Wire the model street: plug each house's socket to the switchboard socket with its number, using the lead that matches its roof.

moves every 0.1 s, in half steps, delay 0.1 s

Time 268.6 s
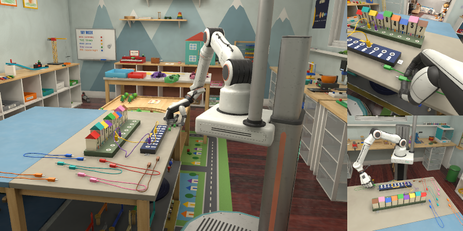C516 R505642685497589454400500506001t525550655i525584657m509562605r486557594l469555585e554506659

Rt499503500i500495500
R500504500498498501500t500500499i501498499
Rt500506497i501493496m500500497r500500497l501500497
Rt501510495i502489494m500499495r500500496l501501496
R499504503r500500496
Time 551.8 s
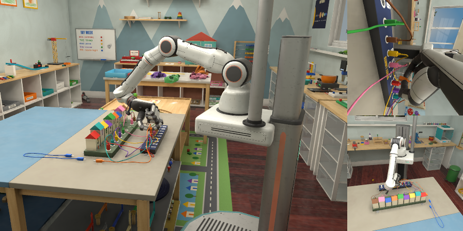C516 R475624612517558421599490513000t525551654i526580657m510564589r486561579l469559572e498517620

R505518502
R505514502
R510510502
R516506502
R523504498
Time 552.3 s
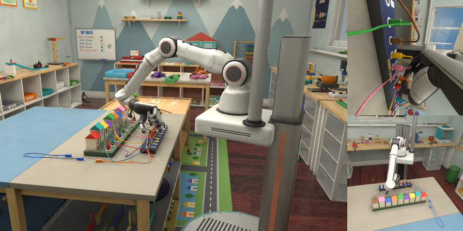C516 R478627611517558421599490513000t525551654i526580657m510564589r486561579l469559572e498516620

R531502495
R538502492
R540502491t501506498i501494497
R543502488t501507497i501493496
R541502488t501508497i501492496
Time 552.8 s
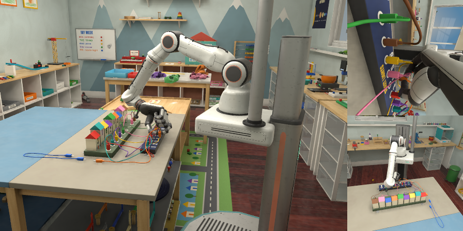C516 R488627608516559421599490513000t525551654i526580657m510564589r486561579l469559572e501509620

R539504489t501509496i501491495
R534504492t502510496i502490495
R525502493t502511496i502489495
R514502498
R501502502t501509496i501491495
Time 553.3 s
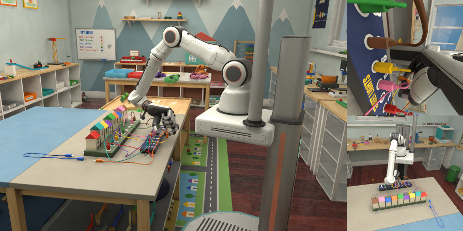C516 R497627606516559421599490513000t525551654i526580657m510564589r486561579l469559572e503505620

R480500509t501506498i501494497
R463498514t501505498i501495497
R451498517
R447498519t501506498i501494497
R447500519498500501500t501507497i501493496
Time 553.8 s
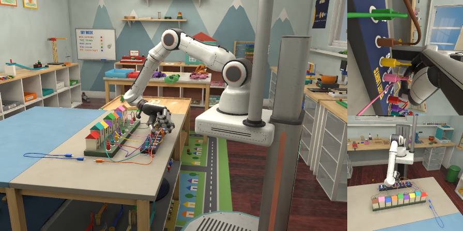C516 R487626609517559421598489514000t525551655i526580657m510564589r486561579l469559572e501510620

R451502517t501508497i502492496
R457502512t501509496i502491495
R466502508t501510496i502490495
R476502506t502511495i502489494
R486502504
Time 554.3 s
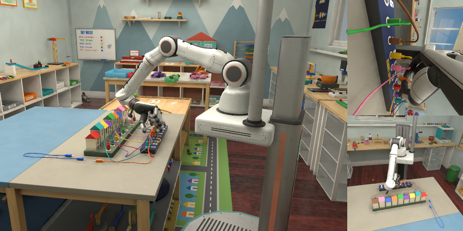C516 R477626611517558421598489514000t525551654i526580657m510564589r486561579l469559572e498517620

R493502503t501509496i501491495
R497502503t501505498i501494497
Ri501495498
Rt501504498
hold
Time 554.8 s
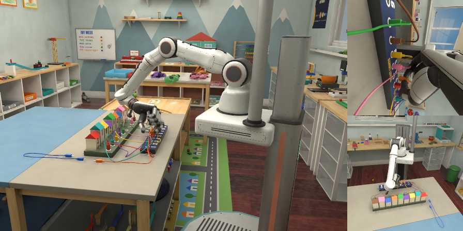C516 R476626612517558420599490513000t525551654i526580657m510564589r486561579l469559572e498517620

R499502503498500501500
R501502502496500500500
R501506502
R500508504496500500500
R500508504
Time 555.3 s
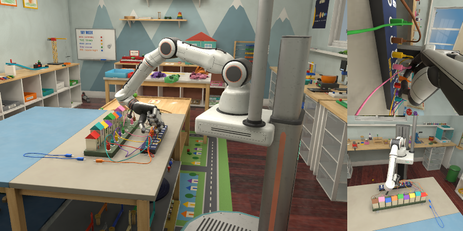C516 R477627612517556419599490514000t525550654i526580657m510564589r486561579l469559572e498519621

R499510503
R497508503
R496506506
R495504509
R496506511
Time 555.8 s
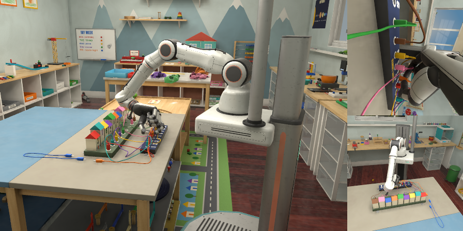C516 R476628612517556419599490514000t525550654i526580657m510564589r486561579l469559572e498521621

R499506512
R499506512t501505498i501494497
hold
R499506503t500505498
hold
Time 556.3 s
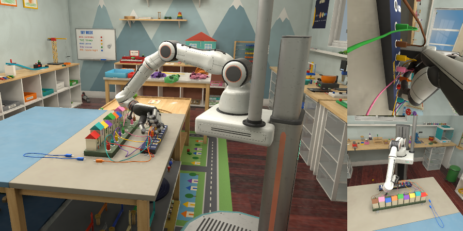C516 R476628614517556419599490514000t525550654i526580657m510564589r486561579l469559572e498522622

R498504501t500506498
Rt501507498i501493497
Rt501508497i501492496
Rt501509496i501491495
Rt501510496i501490495
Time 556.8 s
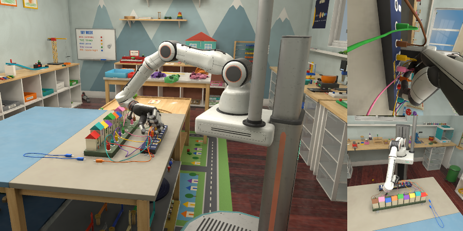C516 R476629614517556419599490514000t524551654i526580657m510564589r486561579l469559572e498522622

Rt501507497i501493497
Rt501506498
Rt501511496i502489495m500500501r500500501l501500501
R500502500t502514494i503486493
Rt502517492i503483491
Rt502514493i503486492m500500499r500500499l500500499
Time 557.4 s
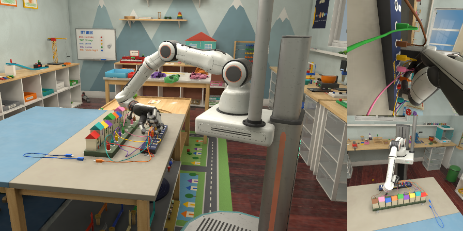C516 R476629613517556419599490514000t524551654i526580657m510564590r486561580l469559573e498522622

R499506503
R499512503
R498516501t502515493i502484491
R496514502t503518491i503481489
R496514502t504521489i505479487
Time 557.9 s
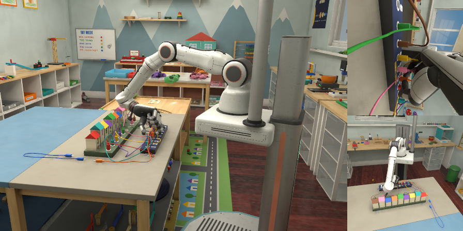C516 R476630614517556419599490514000t523552654i526580657m510564589r486561579l469559572e497523622

R498518501t504524487i505476485
R498520501t505527486i506474483
R498518501t506529484i507471481
R498520501
R498522501i507471480
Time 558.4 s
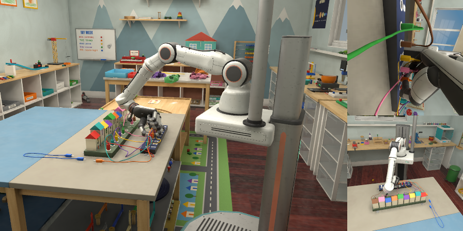C516 R476632614517556419599490514000t521553653i526580658m510564589r486561579l469559572e497525622

hold
hold
R498514501
R498512501
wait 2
R498502501
